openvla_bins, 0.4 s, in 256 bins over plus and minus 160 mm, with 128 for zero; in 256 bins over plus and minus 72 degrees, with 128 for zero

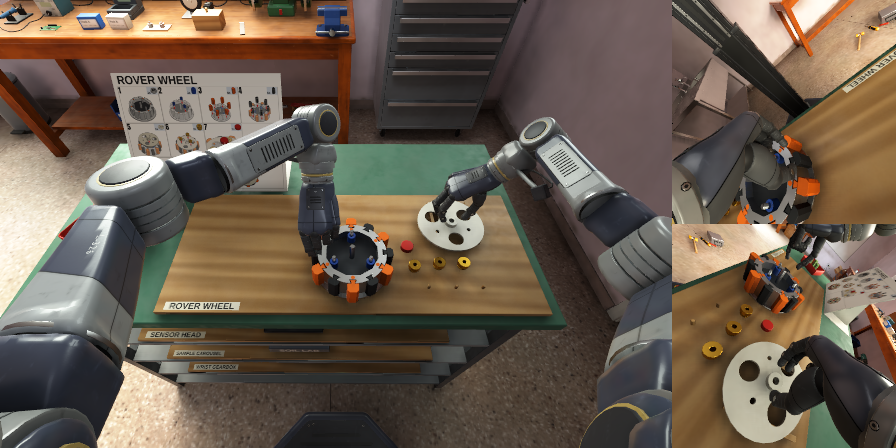R 286 -21 745, 0 61 79, -100 -1 0, 38, tips 15 20 125, 24 73 125, 6 73 125, -10 40 66, -21 39 59. L -47 39 643, 2 61 79, 0 -79 61, 17, tips 15 -25 124, 15 -69 126, 7 -44 66, -10 -42 58, -22 -41 53. Base. Head 0 52. Camera 637, 0 -61 -79

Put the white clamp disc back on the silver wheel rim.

128 136 138 128 128 128 74 128 133 128 128 125 129 128 125 129 128 128 128 128 128 128 91 112 108 127 94 86 45 128 128 128 128 128 128 128 128 130 128 130 131 129 130 131 128 128 128 128 128
